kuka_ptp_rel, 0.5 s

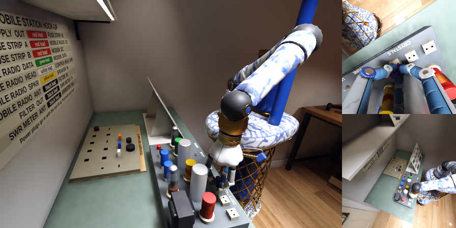R joints -81 50 -59 103 49 57 -13, 423 293 98, 1 -1 -100, 97 26 1, 7, tips 0 -13 145, 8 4 144, -11 6 145. Torso joints 577. Base. Camera 756 566 497, -45 -80 -40, -88 48 3

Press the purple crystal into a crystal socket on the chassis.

PTP_REL {A1 -0.28, A2 1.18, A3 -0.78, A4 -0.01, A5 1.52, A6 0.40, A7 -1.02}
GRIP(0.0)
SET_thumb({thumb_x 0.0, thumb_y 1.6, thumb_z -1.1})
SET_index({index_x -0.3, index_y -0.4, index_z -0.2})
SET_middle({middle_x 1.0, middle_y -1.0, middle_z -1.0})
